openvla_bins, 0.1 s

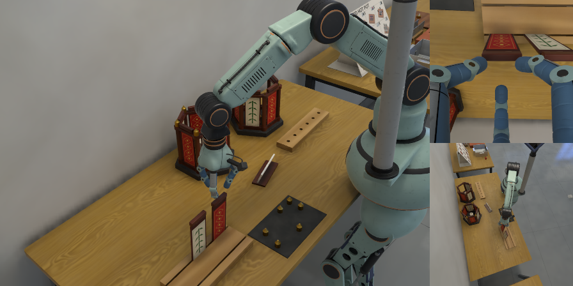R 5 123 1264, 4 81 58, -93 24 -27, 40, tips 0 -28 147, 24 14 146, -24 14 147. Base. Camera 1069, -4 -81 -59

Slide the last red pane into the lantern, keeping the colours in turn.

130 134 130 131 125 132 72 128 128 128 128 128 128 128 128 128 128 128 128
